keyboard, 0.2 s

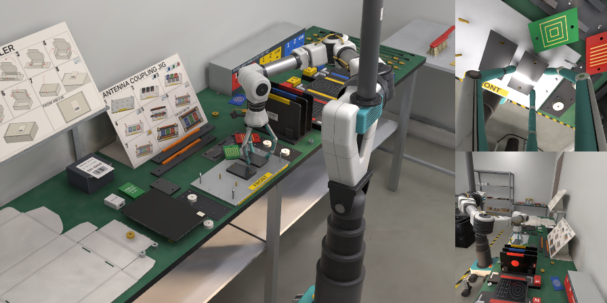R 97 1343 2006, 1 100 0, 62 0 78, 67, tips 0 -44 199, 30 22 199, -31 22 199. Base. Camera 1368, 0 55 84, 100 0 0

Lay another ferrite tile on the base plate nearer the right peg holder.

> f5 x15
